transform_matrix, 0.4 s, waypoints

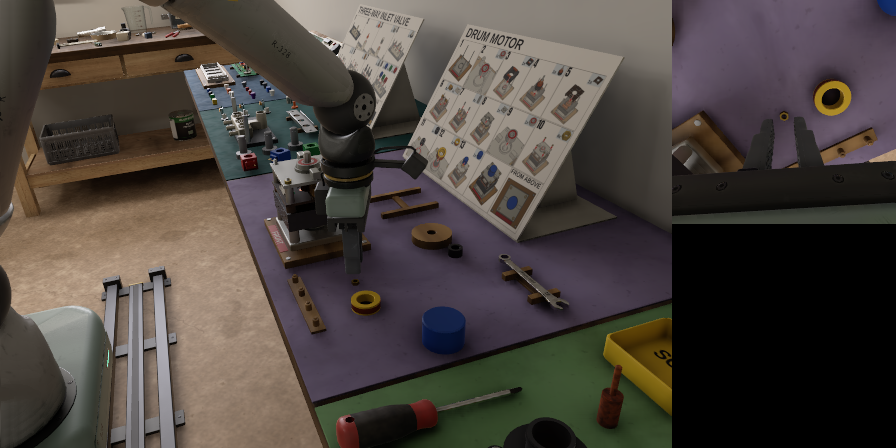R 497 67 41, 0 0 -100, -43 -91 0, 20. Camera 300 -566 442, 24 86 -46, 95 -30 -7
matrix: 0.905 -0.425 0.000 0.497 -0.425 -0.905 0.001 0.067 0.000 -0.001 -1.000 0.041; gripper: 0.020

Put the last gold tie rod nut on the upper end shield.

matrix: 0.905 -0.425 0.000 0.497 -0.425 -0.905 0.001 0.068 -0.001 -0.001 -1.000 0.013
